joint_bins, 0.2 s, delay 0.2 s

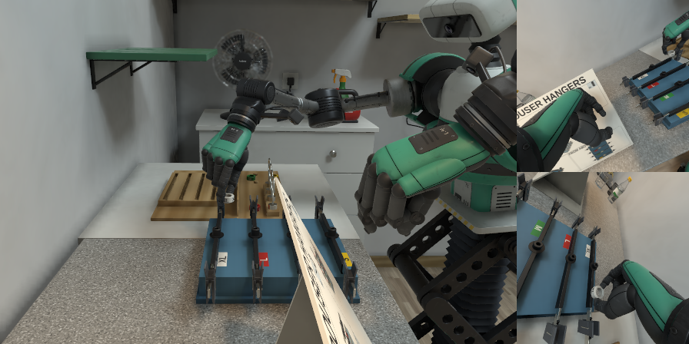R joints 82 7 -67 71 66 -67 -10, 580 110 118, 15 -7 -99, 42 91 0, 11, tips 15 29 124, 15 64 125, 7 45 63, -10 42 56, -22 42 51. L joints 97 111 -74 109 110 -68 1, 381 477 217, 3 -25 -97, -100 2 -4, 12, tips 15 -28 124, 15 -66 125, 7 -43 74, -10 -41 66, -21 -40 59. Torso joints 274. Base. Camera 553 926 421, -4 -95 -30, -100 4 2

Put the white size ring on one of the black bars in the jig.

140 110 110 100 141 142 133 0 128 128 128 128 128 128 128 128 128 128 128 128 128 128 128 128 128 128 128 128 128 129 33 128 128 128 128 128 128 128 128 128 128 128 128 128 128 128 128 128 128 128
